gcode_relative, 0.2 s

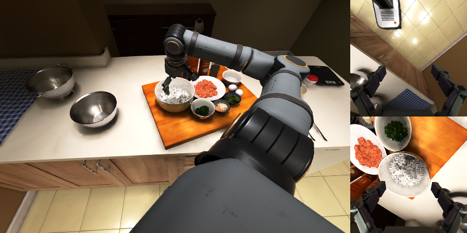R 438 -433 215, 15 -18 -97, 3 98 -18, 106. L 402 336 380, 0 0 -100, 0 100 0, 106. Camera 104 -56 639, 41 -45 -79, -74 -67 0

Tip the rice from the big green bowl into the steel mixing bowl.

T1 G91 G1 X14.0 Y25.7 Z-17.6 A0.0 B-7.1 C-2.1 S106.0
